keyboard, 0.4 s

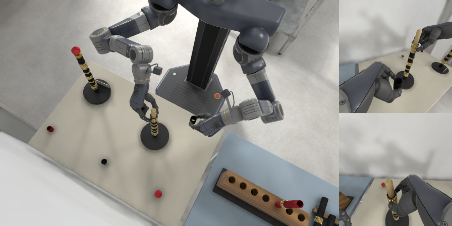R -29 925 341, 50 76 -41, -63 0 -77, 15, tips 16 26 124, 15 66 125, 7 45 63, -10 43 56, -22 42 51. L 144 982 345, -48 77 42, 65 0 76, 11, tips 15 -29 124, 15 -65 125, 7 -44 64, -10 -41 57, -22 -41 52. Base. Camera 1202, 4 93 36, 100 -4 0

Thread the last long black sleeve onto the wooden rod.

R> a8 r2 w7 z5 thumb 0 -6 1 index 0 7 1 L> a53 r73 s14 q8 x11 middle 0 -1 -1 ring -1 -1 -1 little 0 -1 -1
